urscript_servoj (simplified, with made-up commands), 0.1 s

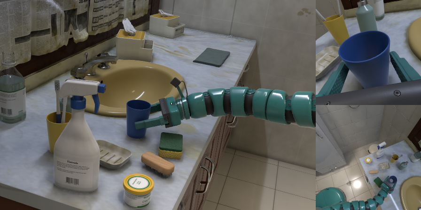R joints 101 12 -21 8 44 -15 92, 581 -749 56, 90 -33 -29, -34 -94 0, 80. Torso joints 715. Camera 1041 209 573, -44 -80 -40, -89 44 10
servoj([1.7606, 0.2122, -0.3670, 0.1422, 0.7623, -0.2606, 1.6018])
rq_move(69)
set_torso([0.715])

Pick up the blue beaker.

servoj([1.7228, 0.2404, -0.3479, 0.1097, 0.8851, -0.2344, 1.5366])
rq_move(78)
